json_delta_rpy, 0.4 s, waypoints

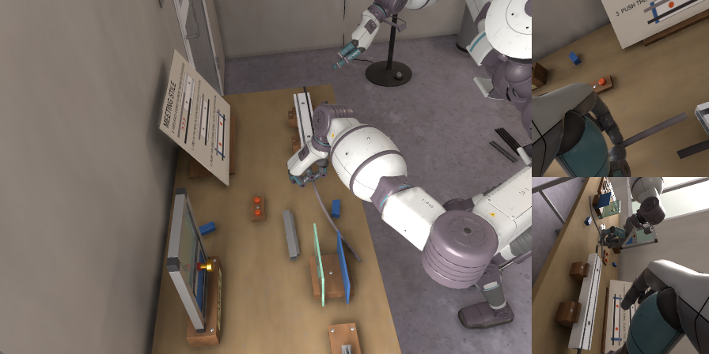R 575 -355 202, 69 -14 -71, 35 92 16, 47, tips 22 11 154, 22 104 155, 9 55 93. L 718 52 55, -27 -11 -96, -95 -16 28, 0, tips 25 -46 133, 27 -68 135, 9 -56 79. Base. Camera 810 964 1024, 3 -70 -71, -99 5 -10

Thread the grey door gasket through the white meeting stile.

{"right": {"position": {"x": -0.5, "y": 1.0, "z": 0.2}, "thumb": {"thumb_x": 0.0, "thumb_y": 0.2, "thumb_z": 0.0}, "index": {"index_x": 0.0, "index_y": 0.2, "index_z": 0.0}, "middle": {"middle_x": 0.0, "middle_y": 0.0, "middle_z": -0.3}}, "left": {"position": {"x": -4.4, "y": -4.7, "z": -6.3}, "thumb": {"thumb_x": 0.9, "thumb_y": -11.1, "thumb_z": -5.9}, "index": {"index_x": 1.9, "index_y": 9.9, "index_z": -5.7}, "middle": {"middle_x": 0.0, "middle_y": 0.6, "middle_z": 0.0}}, "base": {"forward": 0.2, "left": -0.2, "turn_left": 0.0}}
